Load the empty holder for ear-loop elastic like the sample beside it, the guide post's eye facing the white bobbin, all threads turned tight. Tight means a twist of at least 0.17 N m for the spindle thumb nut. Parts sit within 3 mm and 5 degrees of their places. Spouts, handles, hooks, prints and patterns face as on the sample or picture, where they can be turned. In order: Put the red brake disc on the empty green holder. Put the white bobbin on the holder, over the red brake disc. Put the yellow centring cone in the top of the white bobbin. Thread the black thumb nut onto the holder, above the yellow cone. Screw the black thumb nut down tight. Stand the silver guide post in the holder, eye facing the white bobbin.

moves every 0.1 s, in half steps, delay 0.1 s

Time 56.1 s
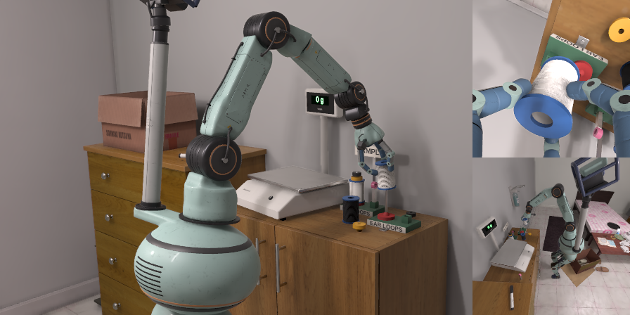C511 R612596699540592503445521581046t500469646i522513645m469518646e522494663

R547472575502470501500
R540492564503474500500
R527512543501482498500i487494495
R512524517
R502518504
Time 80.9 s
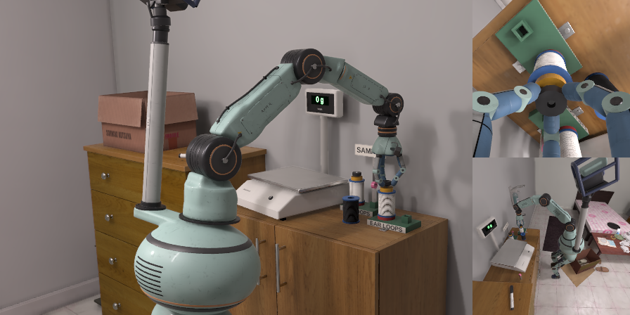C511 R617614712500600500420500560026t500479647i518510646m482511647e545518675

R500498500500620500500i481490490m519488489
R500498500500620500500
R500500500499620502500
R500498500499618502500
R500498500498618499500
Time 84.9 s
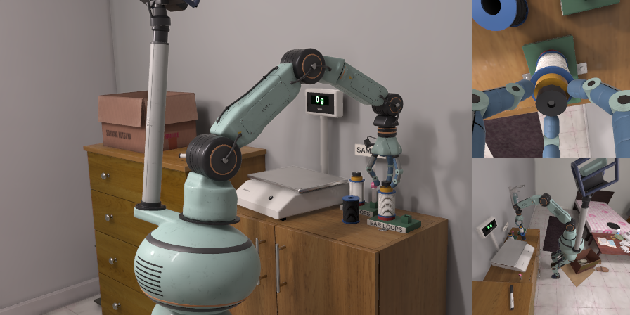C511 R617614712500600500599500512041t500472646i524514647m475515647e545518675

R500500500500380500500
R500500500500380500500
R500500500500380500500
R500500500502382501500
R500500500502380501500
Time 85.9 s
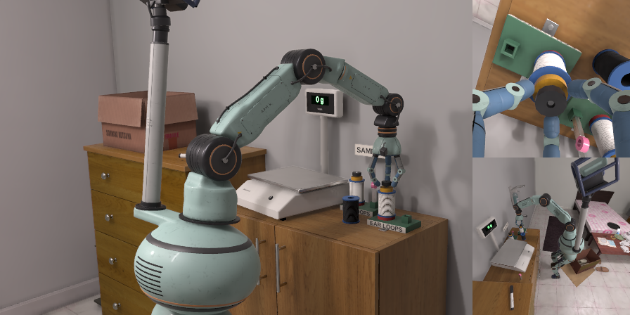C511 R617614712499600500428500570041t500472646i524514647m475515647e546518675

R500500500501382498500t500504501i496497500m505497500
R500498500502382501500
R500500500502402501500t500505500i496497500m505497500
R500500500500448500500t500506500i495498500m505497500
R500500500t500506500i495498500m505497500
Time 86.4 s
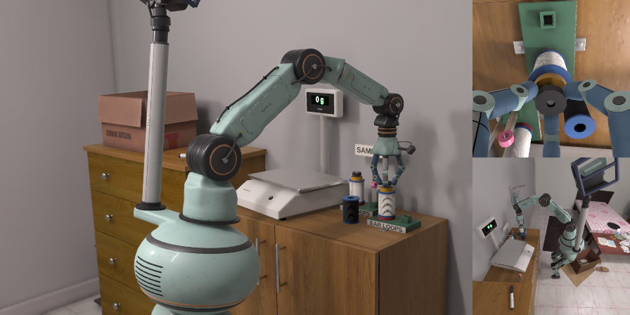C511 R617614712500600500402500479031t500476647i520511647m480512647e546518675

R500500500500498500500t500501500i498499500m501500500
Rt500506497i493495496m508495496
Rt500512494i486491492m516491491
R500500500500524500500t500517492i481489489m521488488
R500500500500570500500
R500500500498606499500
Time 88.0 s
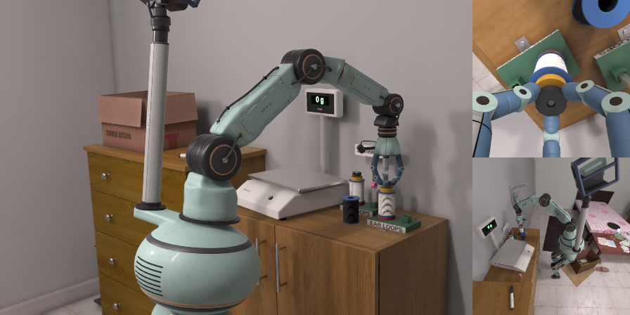C511 R617614712500600500543500590026t500479646i518510646m482511647e546518675

R498498499500620500500
R500498500499620502500
R500500500499620502500
R498500499498622499500
R498498499498620499500
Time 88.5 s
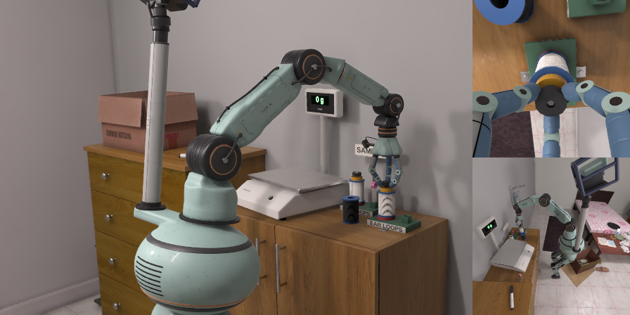C511 R617614712499600500600501500026t500479646i518510646m482511647e546518675

R500498500500620500500
R500500500500622500500
R498498499498622499500
R498498499497622500500
R500500500500618500500
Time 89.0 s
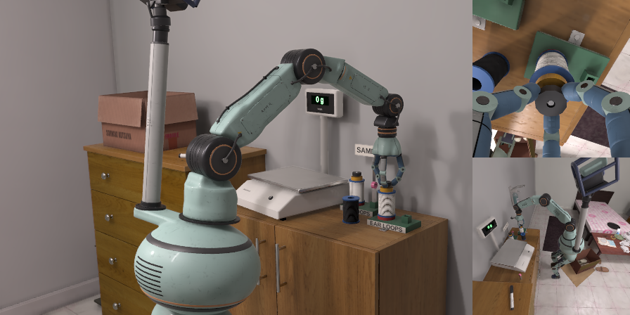C511 R617614712500600500532500405026t500479646i518510646m482511647e546518675

R500500500500618500500m518488489
R500498500500622500500t500508497i489494495m511493495
R500500500498620499500t500501500i499499500m501499500
R500500500498596499500t500498500i502501500m499501500
R500500500500550500500t500496500i504502500m497502500
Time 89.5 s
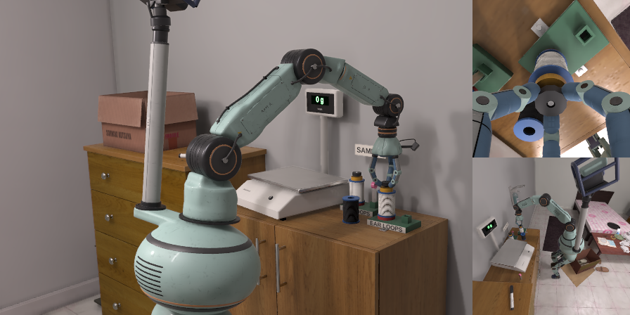C511 R617614712500600500437500422027t500478647i519510647m481511647e546518675

R500500500t500495499i505503499m495503499
Rt500495500i504503500m494503500
Rt500498500m497501500
R500500500500476500500
R500500500500430500500
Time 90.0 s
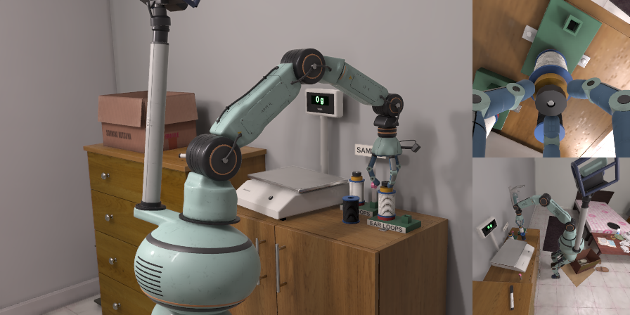C511 R617614712500600500422500438040t500472647i524514646m476514647e545518675

R500500500500394500500
R500500500500382500500
R500500500502380501500
R500500500502380501500
R500500500502378501500
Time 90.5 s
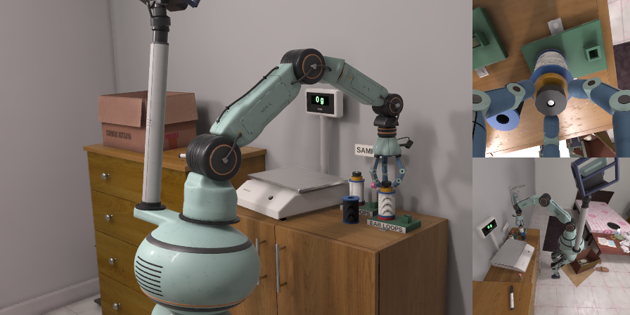C511 R617614712500600500511500401040t500472647i524514647m476514647e546518675

R500500500500380500500
R500500500500382500500
R500500500502382501500
R500500500502378501500
R500500500502380501500
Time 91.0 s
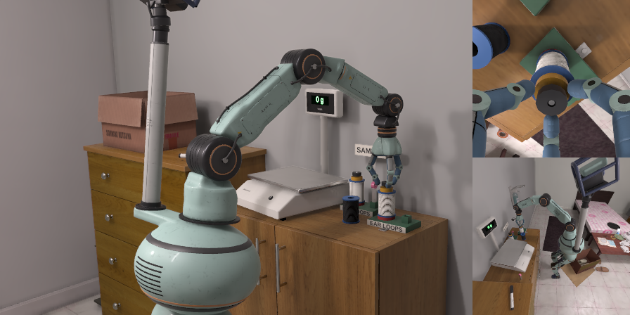C511 R617614712500600500590500457040t500472647i524514647m476514647e546518675

R500500500502380501500
R500500500502382501500
R500500500503382500500
R500500500501382498500
R500500500500380500500
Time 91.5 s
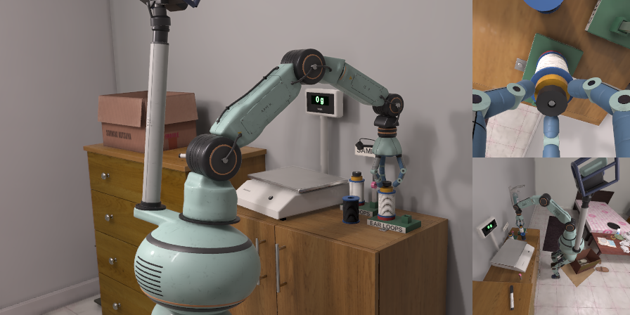C511 R617614712500600500578500562040t500472647i524514647m476514647e546518675

R500500500500380500500
R500500500502378501500
R500500500502380501500
R500500500500380500500
R500500500500380500500
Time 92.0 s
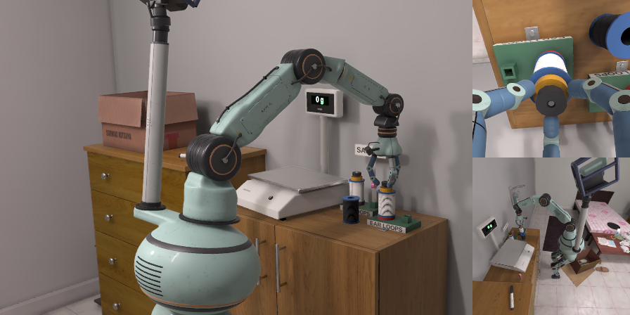C511 R617614712499600500477500597040t500472647i524514647m476514647e546518675

R500500500500378500500
R500500500502378501500
R500500500503382500500t500505500i496498500m505497500
R500500500503380500500
R500500500500404500500t500505500i496498500m505497500
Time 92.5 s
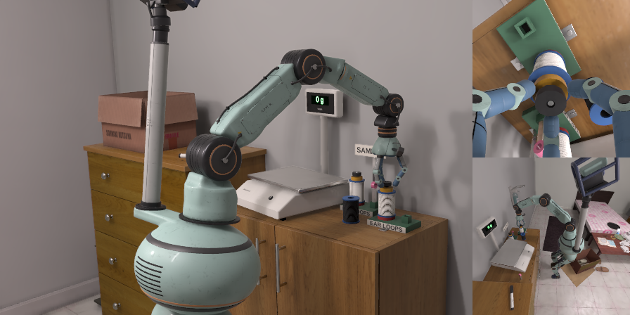C511 R617614712500600500402500521038t500473647i524514647m477514647e546518675

R500500500500450500500i496498500m505497500
Rt500499500i496498500m501500500
R500500500500498500500t500499500i496497500
Rt500505498i496498498m506497497
Rt500511496i490494495m513493494
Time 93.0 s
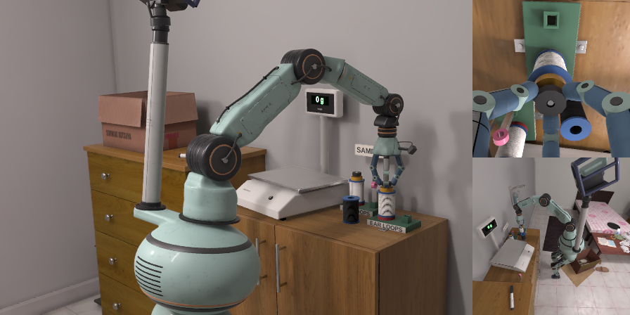C511 R617614712500600500403500476029t500477647i519511647m480511647e546518675

R500500500500524500500t500511496i488493494m514492494
R500500500500570500500t500511496i487492493m515491493
R500500500498604499500
R500500500498616499500t500512495i484492492m516490492
R500500500500620500500t500514494i483491491m518489490
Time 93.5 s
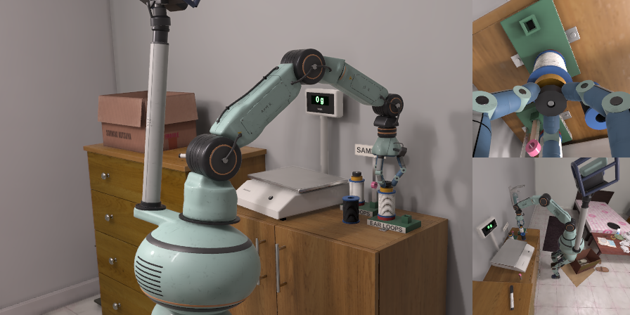C511 R617614712500600500409500542027t500478646i518510646m482511647e545518675

R500500500500622500500t500515493i481490489m520488489
R500500500497620500500
R500500500497620500500
R500498500500620500500i481490490
R500498500500620500500
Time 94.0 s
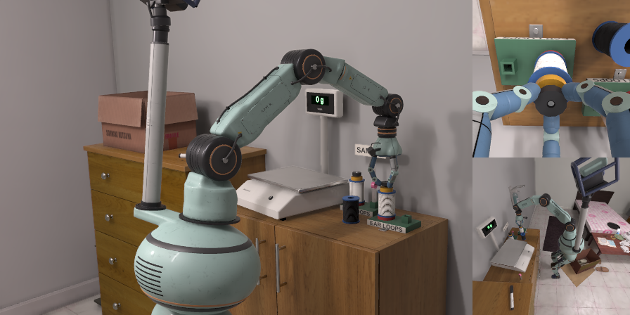C511 R617614712500600500488500599026t500479646i518510646m482511647e546518675

R500500500500622500500
R500500500498620499500
R498498499498620499500
R498500499500620500500
R500500500500620500500
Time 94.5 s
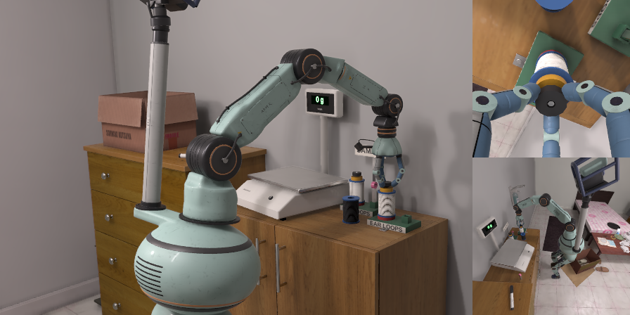C511 R617614712501600500585500553026t500479646i518511646m482511647e545518675

R500498500499620502500
R498500499499620502500
R498500499500618500500
R498498499498620499500
R500498500498622499500i482491490m520489489
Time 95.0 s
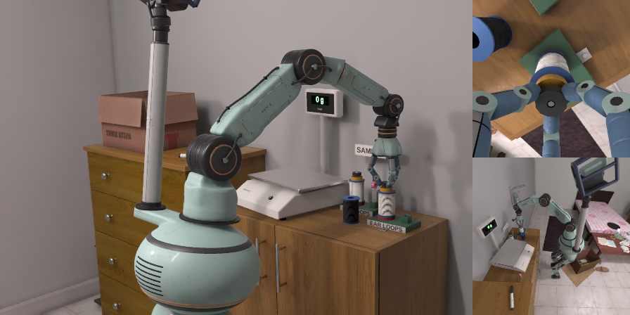C511 R617614712500600500579500438026t500479646i518510646m482511646e546518675

R500500500498622499500
R500500500500618500500
R500500500500620500500
R500498500498622499500
R500498500498620499500t500508497i489495495m511493495
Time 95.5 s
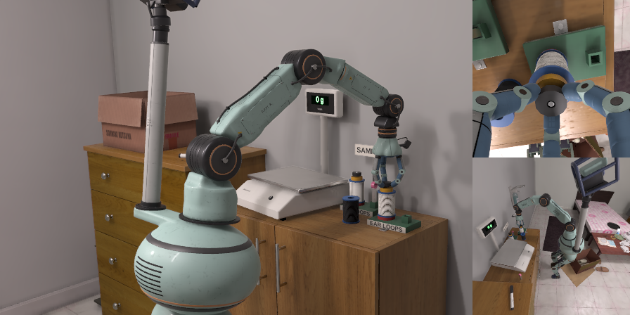C511 R617615712500600500477500403026t500479646i518510646m482511647e546518675

R500500500498620499500t500501500i499499500m501499500
R500500500500596500500t500498500i502501500m498501500
R500500500500550500500t500496500i503502500m497502500
Rt500495499i504503499m495503499
Rt500495500i504503500m495502500
